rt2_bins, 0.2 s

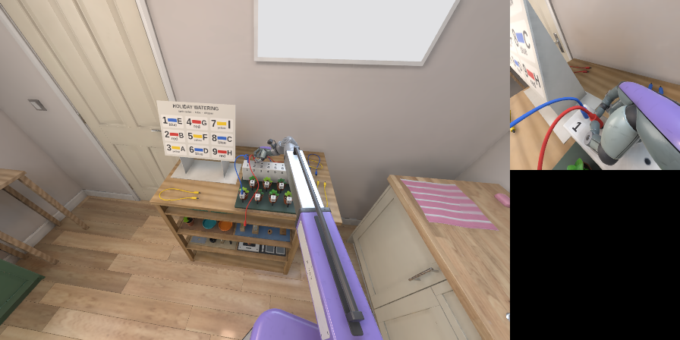R 764 446 1048, -50 54 -67, 81 57 -14, 0, tips 18 38 103, 19 60 104, 7 32 69, -8 29 63, -17 31 55. Base. Head 18 43. Camera 36 199 1686, 70 23 -68, 31 -95 0

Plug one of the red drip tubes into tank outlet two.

0 128 129 124 128 128 128 254 128 128 128 128 128 128 128 128 128 128 128 128 128 128 128 128 128 128 128 128
